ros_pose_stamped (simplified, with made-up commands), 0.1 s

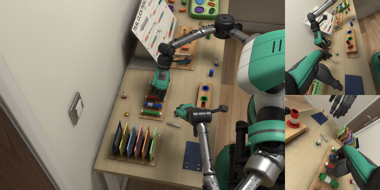R 535 -103 55, 8 -1 -100, 0 100 -1, 16, tips 15 25 125, 15 68 126, 7 44 74, -10 40 66, -21 40 60. L 389 86 137, 0 0 -100, -49 87 0, 96, tips 15 12 123, 21 -106 124, 4 -106 125, -13 -107 122, -28 -104 102. Base. Camera 352 859 1298, 18 -60 -78, -98 -21 -6
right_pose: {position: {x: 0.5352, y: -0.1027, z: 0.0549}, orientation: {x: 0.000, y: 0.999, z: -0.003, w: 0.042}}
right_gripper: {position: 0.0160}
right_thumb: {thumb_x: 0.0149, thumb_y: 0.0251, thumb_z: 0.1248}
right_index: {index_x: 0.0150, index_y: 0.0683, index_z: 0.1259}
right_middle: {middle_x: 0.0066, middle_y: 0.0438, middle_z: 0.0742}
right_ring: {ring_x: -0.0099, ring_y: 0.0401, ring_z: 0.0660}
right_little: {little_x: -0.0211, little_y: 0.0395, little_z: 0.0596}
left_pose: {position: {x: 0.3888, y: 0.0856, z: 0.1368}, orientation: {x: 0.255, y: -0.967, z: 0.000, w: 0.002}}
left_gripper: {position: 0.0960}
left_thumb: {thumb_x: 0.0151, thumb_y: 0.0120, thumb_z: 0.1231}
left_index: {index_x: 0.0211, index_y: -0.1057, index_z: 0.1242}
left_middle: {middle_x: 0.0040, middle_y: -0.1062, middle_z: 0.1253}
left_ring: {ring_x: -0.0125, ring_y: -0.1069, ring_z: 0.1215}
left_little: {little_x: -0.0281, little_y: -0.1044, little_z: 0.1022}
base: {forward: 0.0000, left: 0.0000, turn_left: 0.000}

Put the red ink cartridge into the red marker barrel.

right_pose: {position: {x: 0.5346, y: -0.1027, z: 0.0377}, orientation: {x: 0.000, y: 0.999, z: -0.002, w: 0.042}}
right_gripper: {position: 0.0084}
right_thumb: {thumb_x: 0.0149, thumb_y: 0.0310, thumb_z: 0.1248}
right_index: {index_x: 0.0150, index_y: 0.0614, index_z: 0.1259}
right_middle: {middle_x: 0.0065, middle_y: 0.0439, middle_z: 0.0737}
right_ring: {ring_x: -0.0099, ring_y: 0.0401, ring_z: 0.0657}
right_little: {little_x: -0.0217, little_y: 0.0396, little_z: 0.0591}
left_pose: {position: {x: 0.3888, y: 0.0856, z: 0.1366}, orientation: {x: 0.255, y: -0.967, z: 0.000, w: 0.002}}
